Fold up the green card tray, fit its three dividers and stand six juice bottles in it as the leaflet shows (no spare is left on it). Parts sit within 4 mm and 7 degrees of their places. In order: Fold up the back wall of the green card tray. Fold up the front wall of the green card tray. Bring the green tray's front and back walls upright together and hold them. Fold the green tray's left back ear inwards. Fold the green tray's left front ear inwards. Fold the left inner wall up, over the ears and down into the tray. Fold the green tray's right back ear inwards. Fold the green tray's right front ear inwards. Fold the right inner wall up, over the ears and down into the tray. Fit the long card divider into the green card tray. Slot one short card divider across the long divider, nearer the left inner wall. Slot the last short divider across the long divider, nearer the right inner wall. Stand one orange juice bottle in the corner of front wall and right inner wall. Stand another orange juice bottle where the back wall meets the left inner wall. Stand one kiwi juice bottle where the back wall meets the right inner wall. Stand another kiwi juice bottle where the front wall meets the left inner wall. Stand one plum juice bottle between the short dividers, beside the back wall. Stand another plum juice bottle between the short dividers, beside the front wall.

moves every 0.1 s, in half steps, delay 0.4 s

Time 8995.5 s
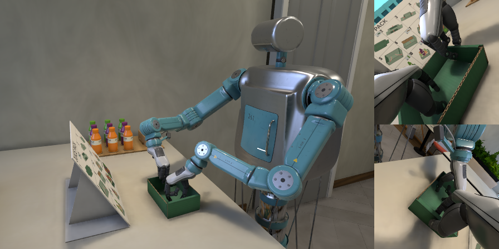C516 R478629494495600507548509412000t516539622i518558624m507545563e507583566 L494636469499600501599501515016t515475624i515432625m506457574e577595428

Lt497512502
hold
Rt502522490i502477488 Lt498512501
R500502500499500497500t502519492i502480490 Lt498511501
R500510500492500494500t501517494i501482492 Li499494501
R497516501487500494500t502516494i503484493
R497520501491500496500t502515495i503485494 Li500493500
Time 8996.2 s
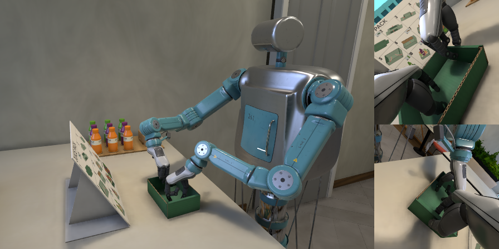C516 R478629494495600507547509412000t517539622i518557624m507545563e507583566 L494635469499600501599500515017t514476625i515432626m506457574e577595428

R497526501496500496500t502514495i502486494 Lt499512500
R497532501i502487495
R497536501i502488496
R499536502t502514495i502489496 Li499495501
R499536502t501515494
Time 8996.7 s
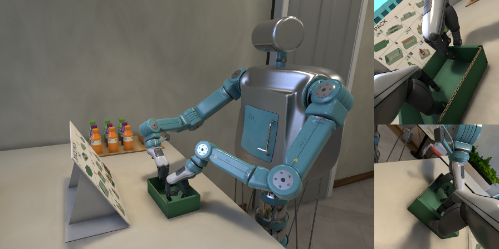C516 R479630494499600500548501412000t516538623i516557624m507545563e508584567 L495635469500600501599500515016t514475625i515431626m506457574e577595428

R498536504
R498534504 Li499496501
Lt500510501
Lt500509502
Li499497501
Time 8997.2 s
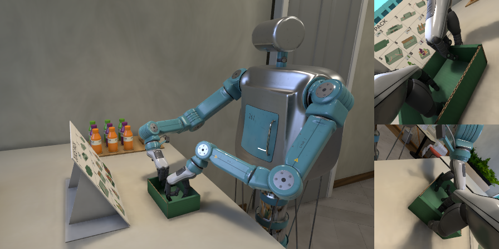C516 R479632493499600499548499412000t516536623i517555623m507546560e509585567 L495636469499600501599501515018t514477624i515430625m506457574e577595428

Rt500515495i501491497
R498526504502500496500t500507498i501496499m500500501 L506532492t500508501
R497514505500500496500t500499500i501500500 L504520491t501508501i499498501
R497502505498500495500i500501500 L503508490
R497490505497500496500t500499500i499502500 L500492487497498496500
R497470505t500498500i499502500 L499466488t500496500i499499501
